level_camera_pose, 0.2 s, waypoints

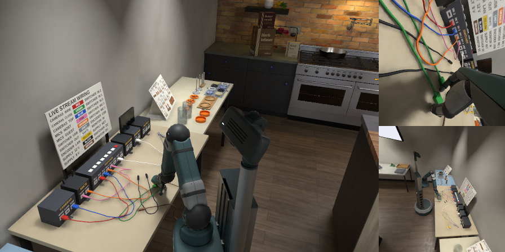R -125 1178 1408, 27 89 37, -80 0 60, 22, tips 15 21 124, 15 72 125, 6 44 74. Base. Camera 2043, 2 48 88, 100 -3 0
R469795602527589537420500560022t500500500i500500500m500500500 B500500500

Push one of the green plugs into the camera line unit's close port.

R469795602527589537420500560021t500503500i500498500
